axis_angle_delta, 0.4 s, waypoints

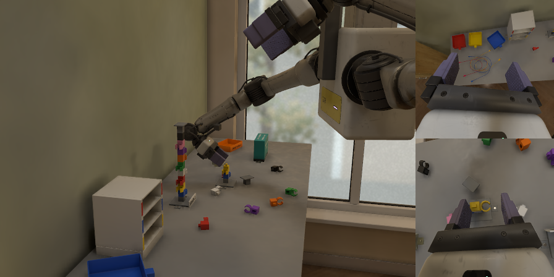R 378 -477 114, -78 19 -60, 21 98 4, 60. L 325 388 607, 76 -16 -63, -40 -88 -26, 94. Base. Camera 419 1217 643, 1 -97 -25, -100 -1 0

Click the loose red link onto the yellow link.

right position: -2.0 14.7 0.8; rotation: 0.06 -0.99 0.13 28.2
left position: 0.0 0.0 0.0
base: 0.0 0.0 0.0
